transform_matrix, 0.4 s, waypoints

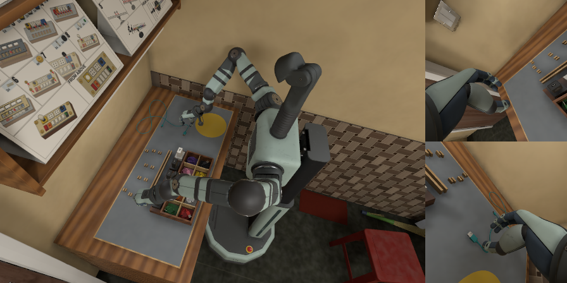R 465 -275 103, 2 1 -100, 99 -11 1, 30, tips 12 18 104, 20 61 105, 5 60 106, -8 33 55. L 501 289 297, 0 0 -100, -100 0 0, 32, tips 13 -17 104, 20 -62 105, 5 -62 106, -8 -34 55. Base. Camera 291 626 1224, 1 -59 -81, -98 -15 10
right matrix: 0.105 0.994 0.015 0.465 0.994 -0.105 0.009 -0.275 0.011 0.014 -1.000 0.103; gripper: 0.030; thumb: 0.012 0.018 0.104; index: 0.020 0.061 0.105; middle: 0.005 0.060 0.106; ring: -0.008 0.033 0.055
left matrix: -0.001 -1.000 0.005 0.501 -1.000 0.001 -0.001 0.289 0.001 -0.005 -1.000 0.297; gripper: 0.032; thumb: 0.013 -0.017 0.104; index: 0.020 -0.062 0.105; middle: 0.005 -0.062 0.106; ring: -0.008 -0.034 0.055
base: 0.000 0.000 0.000

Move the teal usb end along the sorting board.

right matrix: 0.134 0.991 0.020 0.466 0.991 -0.134 0.006 -0.275 0.009 0.019 -1.000 0.067; thumb: 0.013 0.018 0.104; index: 0.020 0.060 0.105; middle: 0.005 0.060 0.105; ring: -0.008 0.033 0.056
left matrix: -0.001 -1.000 0.004 0.501 -1.000 0.001 -0.001 0.289 0.001 -0.004 -1.000 0.297; thumb: 0.013 -0.016 0.104; middle: 0.005 -0.063 0.105
